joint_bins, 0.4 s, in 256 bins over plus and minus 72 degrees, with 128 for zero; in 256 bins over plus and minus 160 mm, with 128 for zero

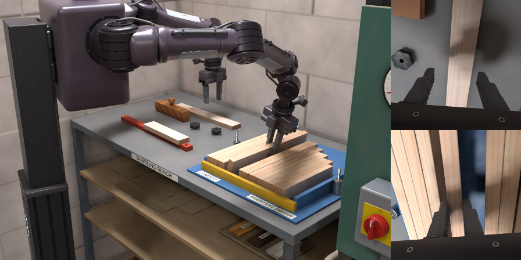R joints 91 15 -120 56 -57 29 -57, 602 -102 72, -7 24 -97, 25 -94 -25, 19. L joints 92 31 -118 46 -71 20 33, 623 354 100, 0 0 -100, 96 27 0, 59. Torso joints 813. Base. Camera -259 -1314 685, 41 84 -36, 90 -44 -1

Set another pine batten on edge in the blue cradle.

126 131 129 134 130 124 130 29 113 117 122 99 137 139 118 138 128 128 128 128
